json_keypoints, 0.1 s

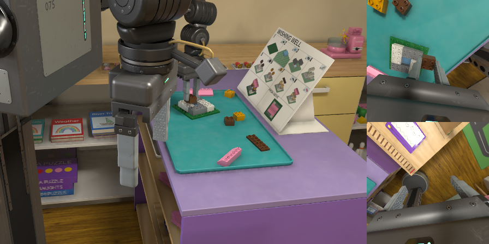R 451 -368 1150, 0 0 -100, 0 -100 0, 110. L 312 482 873, 0 -1 -100, -58 -81 1, 31. Base. Camera 610 -820 1437, -21 87 -45, 96 26 5
{"right": {"points": [450.8, -367.8, 1270.2, 450.7, -302.8, 1150.2, 450.7, -432.8, 1150.1]}, "left": {"points": [311.4, 483.3, 992.8, 297.0, 461.8, 872.9, 326.3, 502.9, 872.7]}, "base": [0.0, 0.0, 0.000]}

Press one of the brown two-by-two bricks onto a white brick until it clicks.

{"right": {"points": [450.9, -367.7, 1270.3, 450.8, -302.7, 1150.3, 450.8, -432.7, 1150.3]}, "left": {"points": [298.6, 524.3, 987.3, 285.4, 508.2, 867.3, 311.9, 541.3, 867.4]}}
